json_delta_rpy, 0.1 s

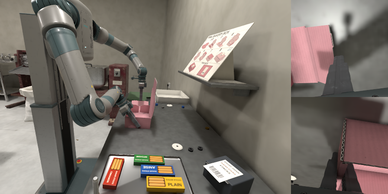R 442 -75 26, 59 -4 -81, 6 100 -1, 9. L 468 328 71, 0 -1 -100, 6 100 -1, 0. Base. Camera 418 -889 461, 7 96 -28, 100 -6 6

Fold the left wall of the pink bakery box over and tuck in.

{"right": {"grip": 0.00}, "left": {"position": {"x": 0.0, "y": -8.7, "z": 0.5}, "rotation": {"roll": -2.8, "pitch": 0.0, "yaw": 0.0}}}
